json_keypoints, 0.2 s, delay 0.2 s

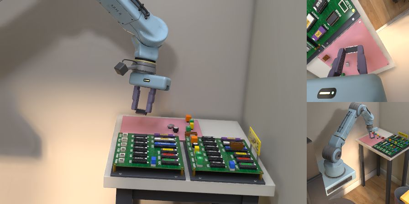R 609 168 72, -12 -26 -96, -91 42 0, 30. Camera 630 -1143 416, 2 97 -24, 100 0 6
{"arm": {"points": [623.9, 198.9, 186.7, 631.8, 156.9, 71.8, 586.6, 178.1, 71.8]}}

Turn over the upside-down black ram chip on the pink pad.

{"arm": {"points": [603.6, 178.2, 192.7, 617.4, 179.6, 73.1, 601.9, 192.3, 73.2]}}
